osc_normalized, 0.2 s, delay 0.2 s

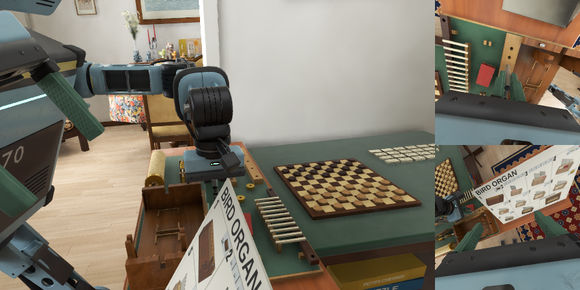R 402 -294 365, 49 11 -87, 3 -99 -11, 110. L 508 -22 133, 1 0 -100, -98 -21 -1, 12. Base. Camera 561 -511 453, -8 93 -36, 100 7 -5

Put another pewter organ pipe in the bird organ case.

[0.000, 0.000, 0.000, 0.000, 0.000, 0.000, -1.00, 0.000, 0.000, -0.007, 0.000, 0.000, 0.000, 1.00, 0.000, 0.000, 0.000]
